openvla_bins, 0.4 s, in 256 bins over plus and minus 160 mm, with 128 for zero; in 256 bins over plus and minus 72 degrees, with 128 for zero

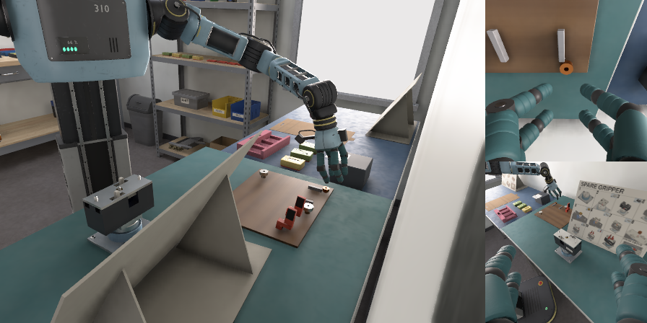R -515 -136 497, 83 37 41, 21 47 -86, 112, tips 19 -66 131, 19 66 131, -19 66 131, -19 -66 131. L 254 35 874, 26 93 25, 50 -35 79, 31, tips 19 24 131, 19 -24 131, -19 -24 132, -19 24 131. Base. Camera 460, 4 -91 -42

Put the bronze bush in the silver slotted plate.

128 128 128 128 128 128 255 128 128 128 128 128 128 128 128 128 128 128 128 126 148 139 128 128 128 71 128 128 128 128 128 128 128 128 128 128 128 128 128 128 128
